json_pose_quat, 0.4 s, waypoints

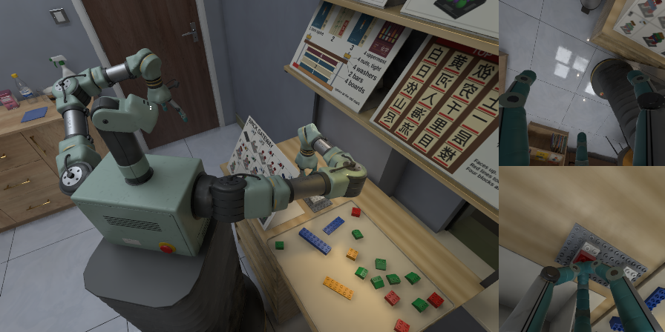R 475 -403 61, 1 1 -100, -78 -63 -2, 0, tips 0 -2 144, 5 6 146, -5 6 146. L 482 183 337, 0 0 -100, 0 -100 0, 142, tips 0 82 147, 71 -41 147, -71 -41 147. Base. Camera -359 -390 944, 69 20 -70, 20 -98 -8
{"right": {"position": [0.475, -0.403, 0.061], "rotation": [0.006, -0.903, 0.430, -0.005], "gripper": 0.000, "thumb": [0.000, -0.002, 0.144], "index": [0.005, 0.006, 0.146], "middle": [-0.005, 0.006, 0.146]}, "left": {"position": [0.482, 0.183, 0.337], "rotation": [0.001, 1.000, 0.000, 0.000], "gripper": 0.142, "thumb": [0.000, 0.082, 0.147], "index": [0.071, -0.041, 0.147], "middle": [-0.071, -0.041, 0.147]}, "base": [0.000, 0.000, 0.000]}

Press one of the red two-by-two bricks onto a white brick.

{"right": {"position": [0.471, -0.405, 0.066], "rotation": [0.001, -0.903, 0.430, 0.002], "gripper": 0.013, "thumb": [0.000, 0.002, 0.138], "index": [-0.008, -0.005, 0.133], "middle": [0.008, -0.004, 0.133]}, "left": {"position": [0.483, 0.182, 0.336], "rotation": [0.000, 1.000, 0.000, -0.001]}}
